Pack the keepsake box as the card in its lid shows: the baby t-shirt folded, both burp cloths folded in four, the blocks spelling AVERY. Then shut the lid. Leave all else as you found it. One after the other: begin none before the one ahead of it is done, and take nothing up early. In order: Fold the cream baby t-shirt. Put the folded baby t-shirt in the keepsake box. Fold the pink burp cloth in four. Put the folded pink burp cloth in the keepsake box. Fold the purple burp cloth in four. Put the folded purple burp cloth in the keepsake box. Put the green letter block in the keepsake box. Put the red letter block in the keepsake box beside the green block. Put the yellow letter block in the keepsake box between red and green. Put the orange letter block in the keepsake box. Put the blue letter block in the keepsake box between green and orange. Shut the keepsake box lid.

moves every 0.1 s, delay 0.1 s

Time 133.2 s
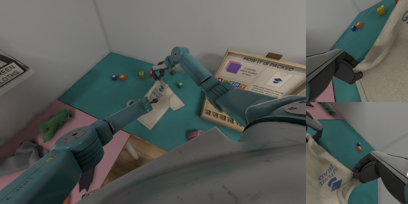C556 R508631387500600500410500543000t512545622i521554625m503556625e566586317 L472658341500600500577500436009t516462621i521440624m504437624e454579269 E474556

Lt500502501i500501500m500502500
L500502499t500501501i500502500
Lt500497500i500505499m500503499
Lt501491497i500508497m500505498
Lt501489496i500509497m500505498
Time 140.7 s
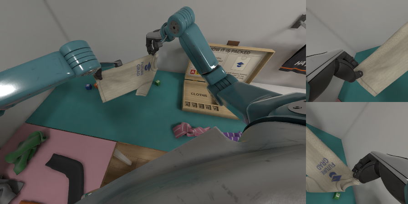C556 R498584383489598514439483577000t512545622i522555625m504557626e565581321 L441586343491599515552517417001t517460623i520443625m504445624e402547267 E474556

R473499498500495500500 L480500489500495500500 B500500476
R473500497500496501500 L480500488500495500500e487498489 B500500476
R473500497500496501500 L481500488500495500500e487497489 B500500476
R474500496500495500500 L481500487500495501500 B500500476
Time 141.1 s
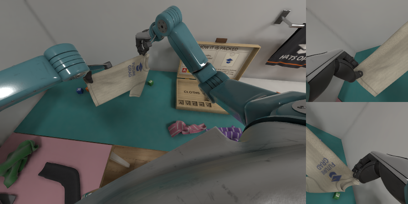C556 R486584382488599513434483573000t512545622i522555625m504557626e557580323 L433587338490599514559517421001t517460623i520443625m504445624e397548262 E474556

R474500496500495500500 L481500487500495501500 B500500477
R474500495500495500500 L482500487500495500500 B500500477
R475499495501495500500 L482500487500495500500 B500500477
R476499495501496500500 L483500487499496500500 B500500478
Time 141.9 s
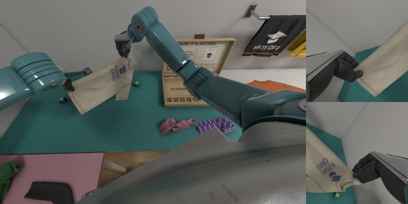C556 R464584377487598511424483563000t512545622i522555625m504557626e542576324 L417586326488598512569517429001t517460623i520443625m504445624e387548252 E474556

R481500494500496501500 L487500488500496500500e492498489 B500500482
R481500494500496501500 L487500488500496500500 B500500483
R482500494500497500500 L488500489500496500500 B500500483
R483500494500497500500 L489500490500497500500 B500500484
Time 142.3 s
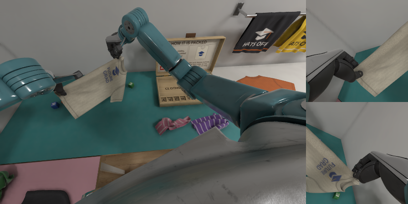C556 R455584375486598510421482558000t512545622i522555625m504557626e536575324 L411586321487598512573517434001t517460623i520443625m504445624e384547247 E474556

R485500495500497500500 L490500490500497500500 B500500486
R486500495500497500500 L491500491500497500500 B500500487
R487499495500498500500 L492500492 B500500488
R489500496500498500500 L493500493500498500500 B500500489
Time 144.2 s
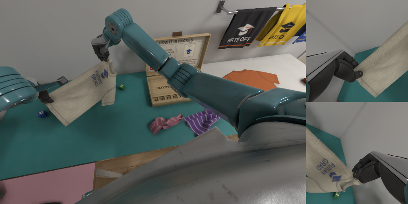C556 R443584370486598509417483554000t512545622i522555625m504557626e528571323 L403587314487598511577517438001t517460623i520443625m504445624e379548239 E474556

R512500501500511500500e514498506 L494499518500511500500
R512500500500511500500e511501504 L494499518500511500500
R511500500500510500500 L494499519500510500500
R511500500500510500500 L494499519501510500500
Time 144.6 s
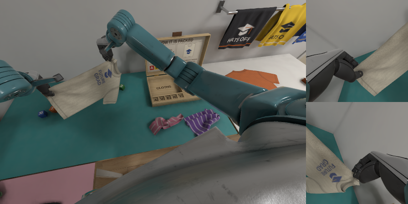C556 R448584370487598512427482566000t512545622i522555625m504557626e534571325 L400586322488599513566517427001t517460623i520443625m504445624e379546238 E474556

R512500501499510500500 L495499518501510500500
R511500500499510500500 L495500518500510500500
R510500501500510499500 L495500519500511500500
R509500502500510499500 L496500520500510500500
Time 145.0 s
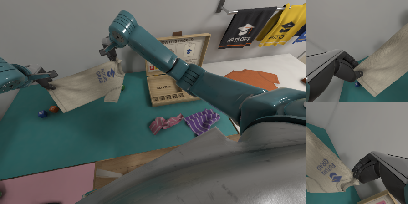C556 R453584370488598513438483576000t512545622i522555625m504557626e536573324 L398586330490599514554517418001t517460623i520443625m504445624e379546239 E474556

R508500502500509500500 L497500520501509500500
R507500502500509500500 L498500521501508500500
R506501502500509500500 L499500521500508500500
R505501502500508500500 L499500522500508500500e506495511
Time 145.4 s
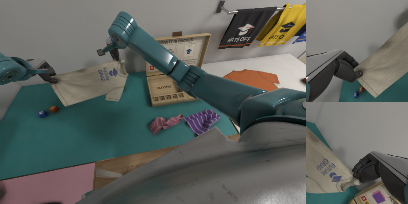C556 R457584371491598515449483584000t512545622i522555625m504557626e536574324 L397586339493598516542517411001t517460623i520443625m504445624e381546242 E474556

R506501503500508500500 L499501522501509500500
R507500503500509499500 L498500521501509500500
R506501502500509499500 L498501521500508500500
R506500503500508500500 L499500522500508500500
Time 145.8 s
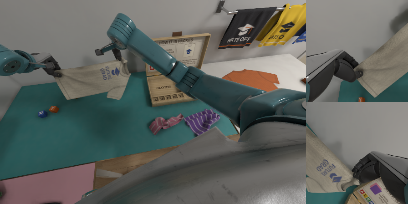C556 R459584373493599516460483590000t512545622i522555625m505557626e535575323 L396586348495598517530517406001t518460623i520443625m504445624e384545247 E474556

R506501503500508500500 L499501521500509500500
R506502502500509500500 L499501518500509500500
R504503501500508500500 L498503515501508500500
R503505500500505500500 L499505510
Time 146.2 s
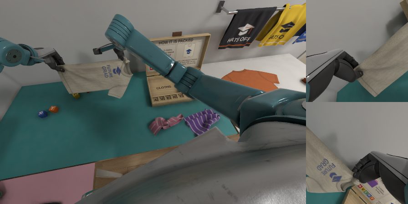C556 R462585374495599516472483594000t512545622i522555625m505557626e534575323 L396587357497599517518517403001t518460623i520443625m504445624e388545254 E474556

R502508499 L500508505500501500500
R502510498 L501510501
R501510498 L501511498
R500507498 L500507498
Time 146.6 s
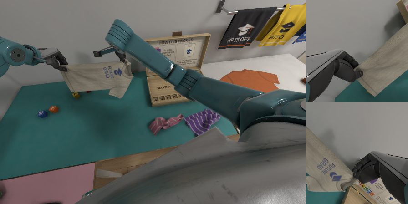C556 R463588373496599517476483596000t512545622i522555625m505557626e534577322 L396590360498599517514517403001t518460623i520443625m504445624e390547256 E474556

hold
hold
hold
R502507493 L501507493
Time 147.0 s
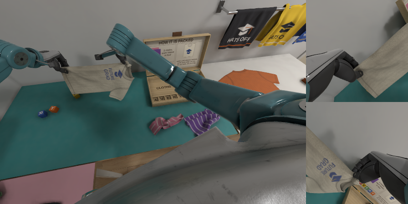C556 R463590373496599517476483596000t512545622i522555625m505557626e535578321 L396592360498598517514517403001t518460623i520443625m504445624e390548256 E474556

R503514485 L503514485
R503517482i498475486 L503517481
R503516482 L503516482
R504517483 L504518483
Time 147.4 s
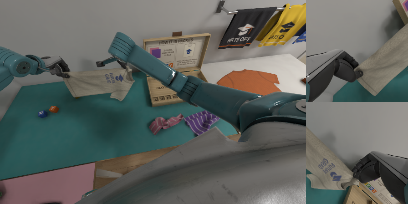C556 R464594368495598517476483595000t512545622i521555625m505557626e537582319 L397596355497598517514518403001t518460623i520443625m504445624e387550251 E474556

R504517483 L504517483e492505486
R504517482 L503517482
R504517482 L503516482
R503517482e508509493 L503518482
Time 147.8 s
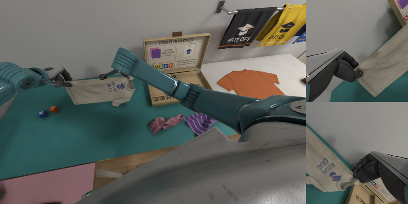C556 R466602360495598517476483595000t512545622i521555625m505557626e540587315 L398604347497598517514518403001t518460623i520443625m504445624e384553245 E474556

R503517483 L503517482500501500500
R503517483 L503517482
R503517482 L503517483
R504516482 L503517483
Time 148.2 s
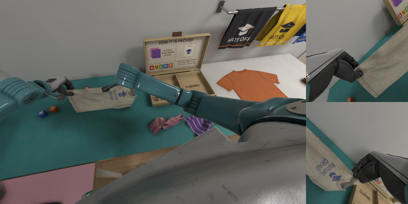C556 R467609353495598517476483595000t512545622i521555625m505557626e544592311 L400611339498598517513518402001t518460623i520443625m504445624e382557238 E474556

R504517483 L504517482
R503517483 L504516482
R503517482 L503517482
R503517482 L503517482
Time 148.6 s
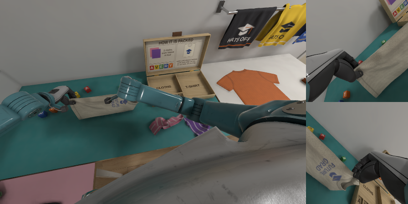C556 R469616345495598517476483595000t512545622i521555625m505557626e547596306 L401618332498598517514518402001t518460623i520443625m504445624e380561232 E474556

R503517482 L503517482
R504517483 L503516483
R504517483e507506491 L503517483
R504517482e506505492 L503517482
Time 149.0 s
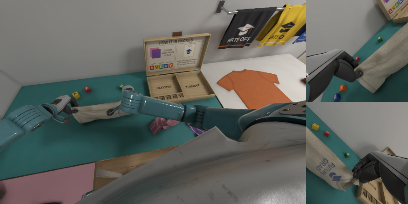C556 R470624337495598517476483595000t512545622i521555625m505557626e550600301 L403626324498598517513518402001t518460623i520443625m504445624e380565226 E474556

R503517482 L504517482
R503517483 L504517482
R503518482 L503517483e500505489
R504518482 L503517483e500504489
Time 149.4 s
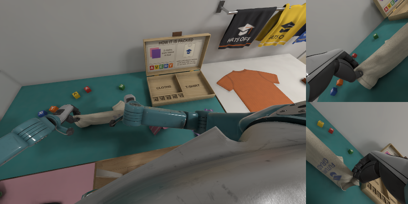C556 R472631330495598517476483595000t512545622i521555625m505557626e552603297 L404633316498598517514518402001t518460623i520443625m504445624e380568220 E474556

R504517482 L503517482
R503517483 L504517482
R503517482 L504516482
R503517482 L503517482
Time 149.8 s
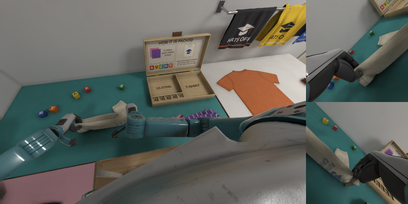C556 R473639322496598517476483595000t512545622i521555625m505557626e555605292 L406640309498598517514517402001t518460623i520443625m504445624e380571215 E474556

R504517483 L503517482
R503517484 L503516483
R503516484 L503514484
R503513486e502502494 L503512486
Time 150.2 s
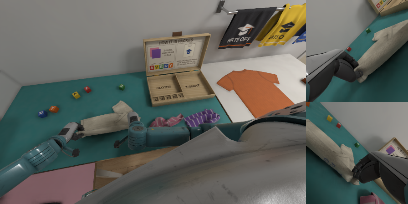C556 R475646315496599517476483595000t512545622i521555625m505557626e557607287 L407647301498598517514517402001t518460623i520443625m504445624e382574210 E474556

R503511487 L502510488
R502509489 L502508489
R502509489 L502507489
R502509490 L502507489
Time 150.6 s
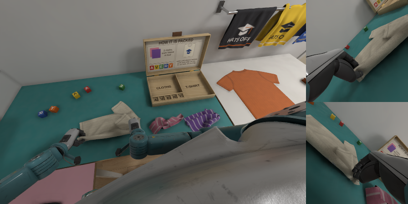C556 R476651309495598517476483595000t512545622i521555625m505557626e558608284 L408652296497598517514517402001t518460623i520443625m504445624e383575205 E474556

R502508490 L502506491
R501505494 L501504495
L500501498
hold
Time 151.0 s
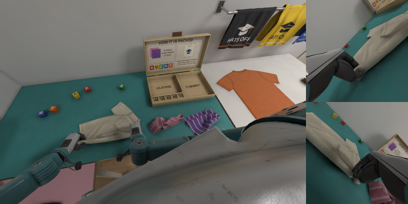C556 R477654305495598517476483595000t512545622i521555625m505557626e558609281 L409654292498598517514517402001t518460623i520443625m504445624e383576203 E474556

hold
R500499500t508532481i498475487 Li500511496
R500498500t507522488i498483491m500490494 Lt499493497i500507497m500500499
R500498500t504501499i499498498m500501498 L500499499t498504500i501498499m500494500
R500498500t504492502i501502500m500500499 L500498499t497507501i501497500m500495501
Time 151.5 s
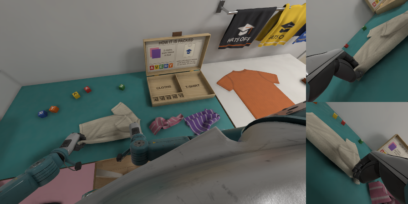C556 R477654305495599517476483595000t511545622i520555625m504557626e558609281 L409654292498598517514517402001t518460623i520443625m504445624e383576203 E474556

Rt506485503i503508501m501506500 Lt497513502i501491501m500490501
R500498499t505478502i503516501m500512500 L500499499t498516502i500488501m500489501
Rt501484501i501514500 L500498499t499510501i500491501m500492501
R500498499t500492500i500507500m500506500 Lt500504500i500496500m500496500
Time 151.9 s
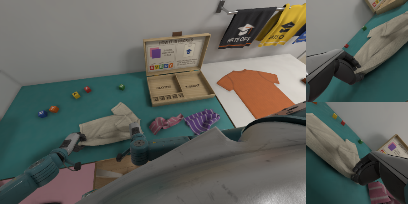C556 R477653305495599517476483595016t515532624i521562625m504563625e558609281 L409654291498598517513517402021t515471624i521435625m504435625e383576202 E474556

Rt499499500 L500498500
R501499500t499500500m500501500 L501498499t501500500m500499500
R501498500 L501498498t500501500i500499500
R500497499 L501497497m500499500
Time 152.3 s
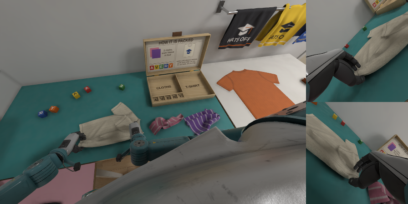C556 R477653305495599517476483595031t515524624i521570625m504569625e558609281 L409653291498598517513517402030t515475624i521431625m504431625e383575202 E474556

R500496499 L500497497
R500496499m500499500 L500497497
R501495498 L500495496
R501494498 L500493495
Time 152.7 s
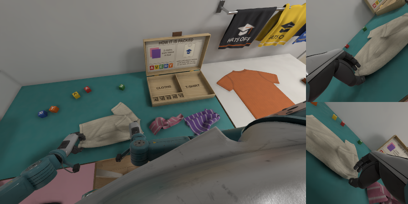C556 R477651304495599517476483595032t515523624i521570625m504570625e559609281 L409652290498598517513517402031t515476624i521430625m504430625e382574201 E474556

R501493497 L500493494
R501493497 L501493494e496493497
R501493497 L500493494e496492497
R501492498 L500492495
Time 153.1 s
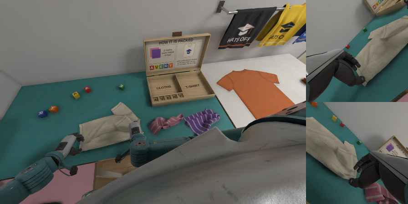C556 R478648303495598517476483595031t515523624i521570625m504570625e559609281 L409648287498598517514517402031t515476624i521430625m504430625e381572199 E474556

R501490499 L499490496
R501488501e498499505 L498488497
R501486502e498499506 L497487497
R502487501e499499504 L496486498
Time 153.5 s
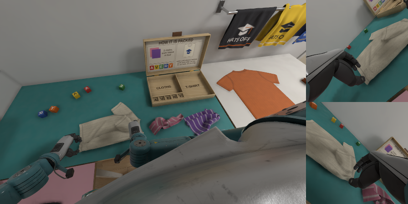C555 R478644303495599517476483595031t515523624i521570625m504570625e559609282 L409644285498598517514517402031t515476624i521430625m504430625e380568197 E474556

R502487501 L497486498
R502486503t500497500i500503500m500503500 L495487498t500502500i500498500m500497500
R505486512499498499500 L490488504498504500500t500503500i500497500
R509486521497496498500i500503500m500503500 L484489510496508500500
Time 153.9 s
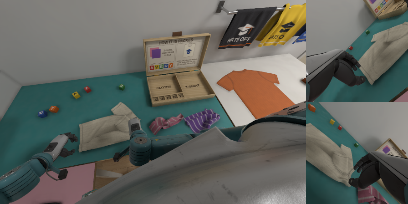C556 R479638303495599517476483595032t515523624i521570625m504570625e558608283 L407638284498598517514517402032t515476624i521430625m504430625e378564195 E474556

R510487526496495498500 L481489514495510500500
R510486527496494498500 L481488514495510500500
R510486526495494498500 L481488514495510500500
R511486526495494499500e513487523 L481488514495510501500
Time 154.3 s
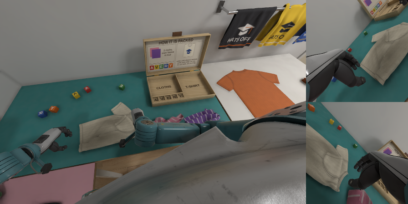C556 R483632313497599511468488594037t515521624i521573625m504573625e563605291 L400633289499599511500511401037t515479624i521427625m504427625e375557199 E474556

R510486527496495499500e513486522 L481488514496510501500
R510486527496495498500 L481488513495510500500
R510486526496494498500 L481488513495510500500
R509487524496495499500 L483490513496510500500
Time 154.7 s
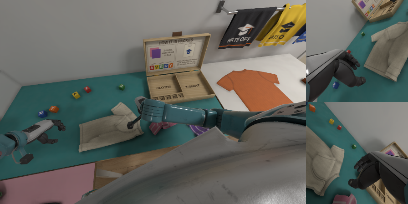C556 R487626325499600504461496592037t515521624i521573625m504573625e568600300 L391628295500600504486504401037t515479624i521427625m504427625e373551205 E474556

R506492515497497499500 L490493508497507500500
hold
Le499496502
R500500500
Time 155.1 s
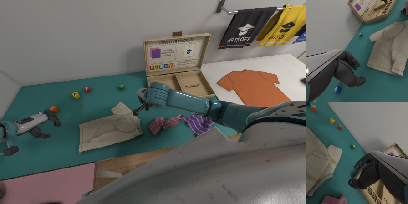C556 R490623331501600500456500590037t515521624i521573625m504573625e570596304 L387625298500600500476500403037t515479624i521427625m504427625e373549209 E474556

hold
hold
R494508496500501500500t500497500i500503500m500503500 L508508499499494500500t500496500i500503500m500503500
R487516492500503500500t500493500i500507500m500507500 L516515498499489500500i500502500m500501500
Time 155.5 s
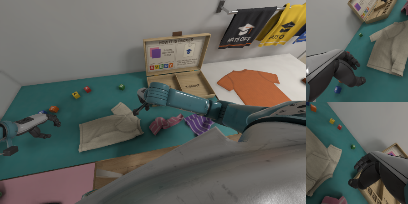C556 R490622331501600500456500590037t515521624i521573625m504573625e570596304 L387625298500600500476500403037t515479624i521427625m504427625e373548210 E474556

R484520491500503500500 L519518498499487500500t501491498i500506499m500503499
R484519491500503500500 L518517498499486500500t500499500i500501500m500501500
R484519490499503500500 L518517498498486500500t501493499i500505499m500503499
R484519491499503500500 L518517498498486500500t500502501i500500501m500501501
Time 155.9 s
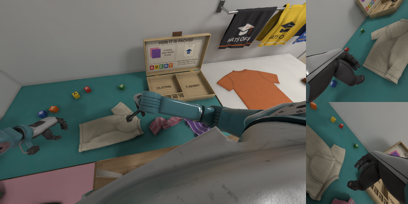C556 R484630328501600500460500591050t515514624i521579625m504579625e565600301 L394632297500600498494498400027t515473623i521432625m504430625e373552211 E474556

R485518492500503500500 L517517498499486500500t500497500i500503500m500501500
R487517492500503501500 L516516499499487500500t500504501i500499501
R489516493500503501500 L514514499499489500500i500499500
R491515494500502500500e492502495 L512513499500491499500t500503500
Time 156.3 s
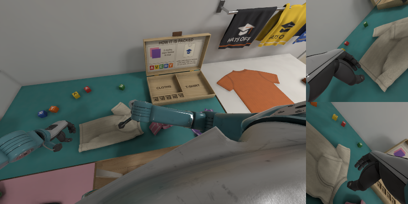C556 R477638324501600499464501593051t515514624i521580625m504580625e558603296 L401639296501600495514495401025t515472624i521433625m504431625e376560214 E474556

R493514495500502500500e493501497 L510512499500492499500
R494513496500502500500 L509512498499492500500
R495513496500502500500 L508511499499493500500
R496513497500502500500 L507511499499493500500
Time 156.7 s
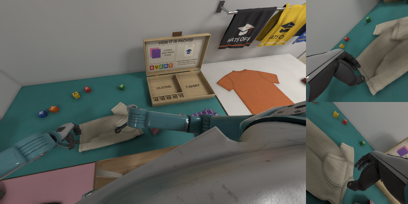C556 R474644322501600499467501594051t515514624i521580625m504580625e555604294 L406645296502600494527494404029t515475624i521432626m504431625e378566216 E474556

R497511498 L505510499
R499510499 L503510500
R499510499 L501509500
R500508499 L500508500
